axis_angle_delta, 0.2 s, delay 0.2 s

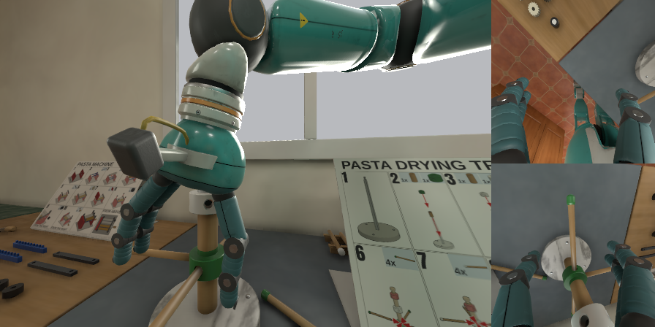R 371 -73 150, 20 16 -97, 67 70 25, 103, tips 0 -61 150, 12 60 150, -12 58 150. L 419 178 190, -1 -1 -100, 0 -100 1, 126, tips 0 75 145, 12 -74 147, -12 -74 147. Base. Head -31 0. Camera 186 -46 255, 86 -51 0, -51 -86 0

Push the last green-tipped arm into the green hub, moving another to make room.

right gripper: 12.6; thumb: 0.0 -1.3 -0.4; index: 0.0 1.4 -0.3; middle: 0.0 1.6 -0.4
left position: 0.0 0.0 0.0
base: 0.0 0.0 0.0
